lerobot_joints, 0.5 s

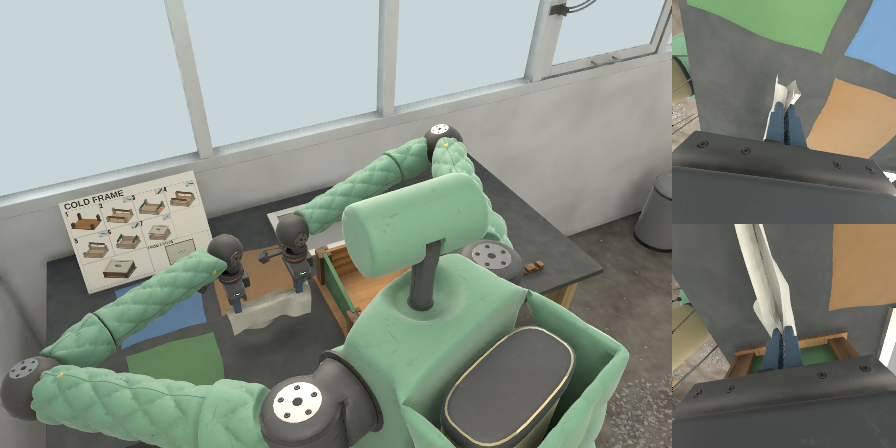R joints 91 45 -104 128 82 -79 12, 580 -119 137, 0 0 -100, 95 -32 0, 4. L joints 81 37 -91 119 -100 87 -27, 637 51 136, 0 0 -100, 95 -32 0, 4. Torso joints 700. Base. Camera -295 489 1235, 58 -51 -63, -67 -74 -3
{"right_j1.pos": 90.8, "right_j2.pos": 45.3, "right_j3.pos": -103.5, "right_j4.pos": 128.1, "right_j5.pos": 81.9, "right_j6.pos": -79.2, "right_j7.pos": 11.9, "right_grip.pos": 4, "left_j1.pos": 80.9, "left_j2.pos": 37.2, "left_j3.pos": -91.2, "left_j4.pos": 118.6, "left_j5.pos": -100.1, "left_j6.pos": 87.4, "left_j7.pos": -26.9, "left_grip.pos": 3, "t1.pos": 700.1, "forward.pos": 0.0, "left.pos": 0.0, "turn_left.pos": 0.0}

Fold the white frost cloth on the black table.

{"right_j1.pos": 88.1, "right_j2.pos": 42.4, "right_j3.pos": -105.4, "right_j4.pos": 128.0, "right_j5.pos": 75.8, "right_j6.pos": -78.3, "right_j7.pos": 16.0, "right_grip.pos": 5, "left_j1.pos": 78.4, "left_j2.pos": 39.9, "left_j3.pos": -92.9, "left_j4.pos": 120.4, "left_j5.pos": -105.6, "left_j6.pos": 84.6, "left_j7.pos": -27.0, "left_grip.pos": 0, "t1.pos": 700.6, "forward.pos": 0.0, "left.pos": 0.1, "turn_left.pos": 0.0}
